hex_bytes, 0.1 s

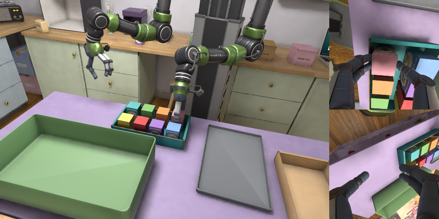R -258 429 875, 28 89 -37, 81 -42 -40, 65, tips 0 -42 141, 12 40 142, -12 40 142. L 86 507 709, 0 100 0, -23 1 -97, 49, tips 0 33 145, 12 -33 147, -12 -33 147. Base. Camera 577, 3 57 82, 100 -6 0

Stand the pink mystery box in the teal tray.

8008008008008008007D18008008008008008008008008007FC7EF7298008008007AC80086F800800790800800791800800800800
